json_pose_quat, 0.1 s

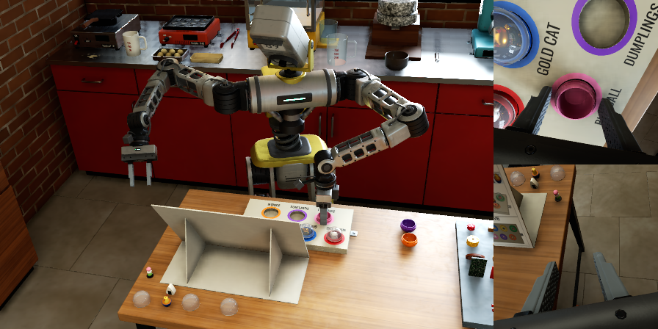R 229 -535 1008, 67 -5 -75, -7 -100 1, 44. L 341 54 878, 0 0 -100, -97 26 0, 60. Base. Camera 1750 -257 2034, -83 4 -55, 9 99 -7
{"right": {"position": [0.229, -0.535, 1.008], "rotation": [0.014, 0.934, -0.031, 0.357], "gripper": 0.044}, "left": {"position": [0.341, 0.054, 0.878], "rotation": [0.002, 0.609, -0.793, -0.001], "gripper": 0.060}, "base": [0.000, 0.000, 0.000]}

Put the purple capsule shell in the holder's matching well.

{"left": {"position": [0.341, 0.054, 0.883]}}
